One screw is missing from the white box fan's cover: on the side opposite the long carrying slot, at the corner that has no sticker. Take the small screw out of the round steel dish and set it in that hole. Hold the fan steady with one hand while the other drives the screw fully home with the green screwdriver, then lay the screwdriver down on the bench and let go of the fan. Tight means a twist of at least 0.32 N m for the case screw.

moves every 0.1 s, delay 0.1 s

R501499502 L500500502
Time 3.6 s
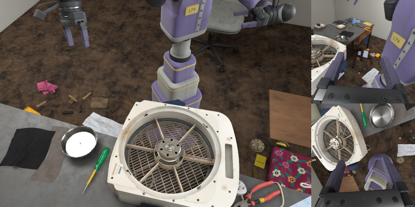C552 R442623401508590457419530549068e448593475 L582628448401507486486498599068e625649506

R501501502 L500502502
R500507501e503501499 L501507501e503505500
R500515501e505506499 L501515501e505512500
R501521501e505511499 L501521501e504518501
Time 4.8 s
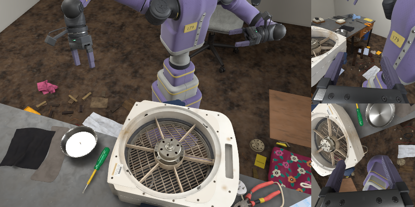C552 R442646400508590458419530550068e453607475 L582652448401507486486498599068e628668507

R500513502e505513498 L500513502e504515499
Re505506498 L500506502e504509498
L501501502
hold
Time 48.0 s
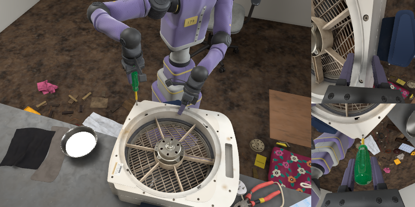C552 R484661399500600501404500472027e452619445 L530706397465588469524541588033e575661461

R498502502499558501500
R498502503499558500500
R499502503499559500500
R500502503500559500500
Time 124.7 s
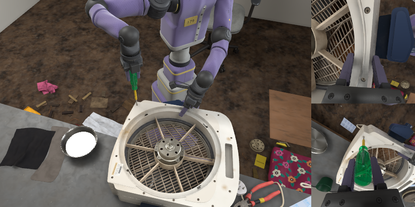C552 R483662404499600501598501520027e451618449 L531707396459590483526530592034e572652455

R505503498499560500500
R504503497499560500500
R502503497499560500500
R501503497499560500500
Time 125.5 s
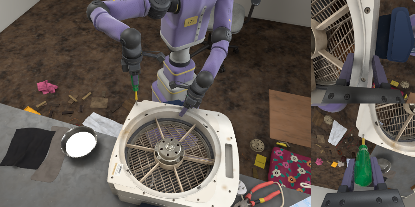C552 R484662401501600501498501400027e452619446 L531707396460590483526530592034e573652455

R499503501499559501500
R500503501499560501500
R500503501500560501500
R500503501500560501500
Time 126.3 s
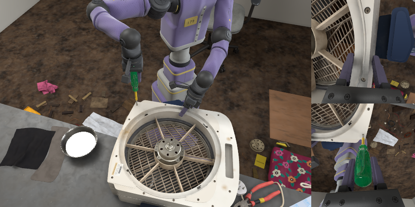C552 R484662400500600500403500524027e452618446 L531707396460590483526530592034e573652455

R500503502500559500500
R501503501500559500500
R501503501500560500500
R500503502499560500500e500504498
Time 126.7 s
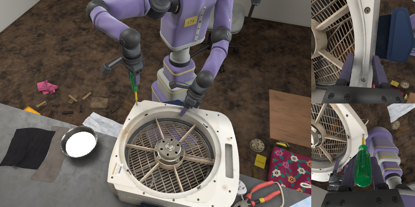C552 R484662400499600501458499591027e452618446 L531707396460590483526530592034e573652455

R500503502499560500500
R501503501499560500500
R501502501499556500500
R501495501499535500500
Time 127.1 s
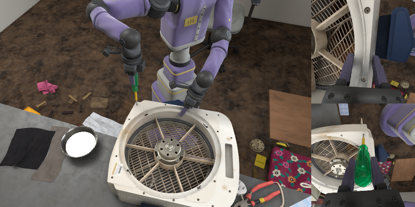C552 R484662401499600501543500590027e452619446 L531707396460590483526530592034e572652455

R501489501499509499500
R501490502499478499500
R500495503500453500500
R501498502500444501500
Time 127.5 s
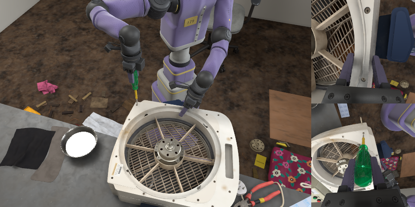C552 R484659401500600500518500598027e452618447 L531706396460590483527529592033e572652455

R501499501500442500500
R501499502500442500500
R501499502499442500500
R501499502499442500500
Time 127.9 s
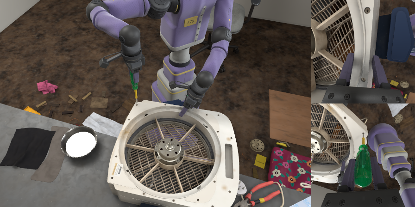C552 R484660400500600500434500575027e452618446 L531706396460590483527529592033e572652455

R501499502500442500500
R501499502500442500500
R501499502500442500500
R500499502500442500500e501506496
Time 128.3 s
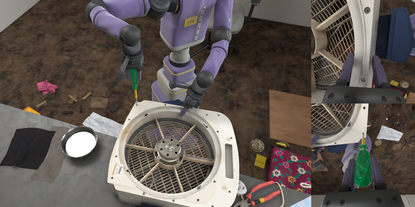C552 R484660401500600500400500496027e452618446 L531706396460590483527529592033e572652455

R500499502500442500500
R501499502500442500500
R501499502500442500500
R501499502500442500500
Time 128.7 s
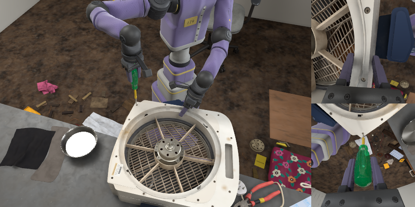C552 R484660401499600500440500420027e452619446 L531706396460590483527529592033e573652455

R501499503500442500500
R500499502501441500500
R500499502501442500500
R500499502500442500500
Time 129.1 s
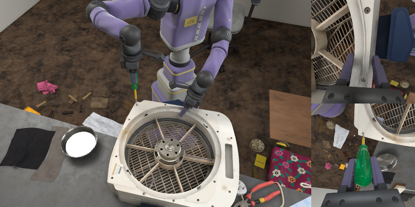C552 R484660401500600501526501403027e452619446 L531706396460590483527529592033e573652455

R500499502500442500500
R500499502500442500500
R500499502500442500500
R500498502500442500500
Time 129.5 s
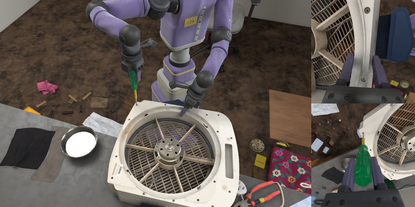C552 R484660401500600500591500460027e452618447 L531706396460590483527529592033e573652455

R500498501500441500500
R500499501500442500500
R501500502500446500500
R501499502500467500500e501505496
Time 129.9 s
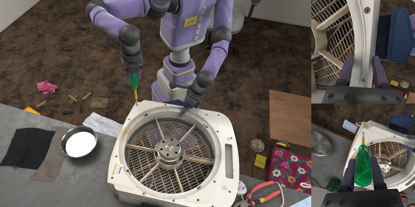C552 R484660401500600500590500544027e452618447 L531706396460590483527529592033e573652455

R501499502500489501500
hold
hold
hold
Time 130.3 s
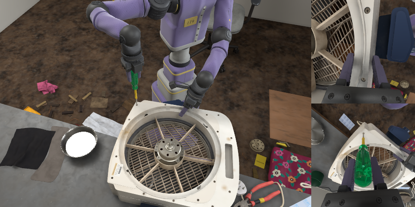C552 R484660401499600501585500553027e452619446 L531706396460590483527529592033e573652455

hold
R500499502500499499500
hold
R500499502499500500500
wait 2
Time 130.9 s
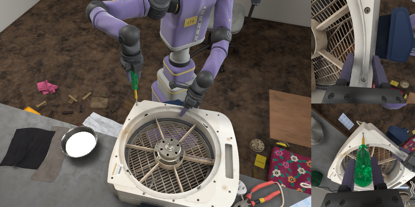C552 R484660401500600500585500553027e451619447 L531706396460590483527529592033e573652455

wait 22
R501501502
R500503503
R500503503
R500503502500500500500
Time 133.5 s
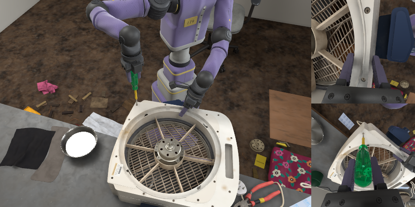C552 R484661401500600500585500553027e451619447 L531706396460590483527529592034e573652455

R500505502
R501506502500504500500
R502504502500525500500
R502503502500547500500
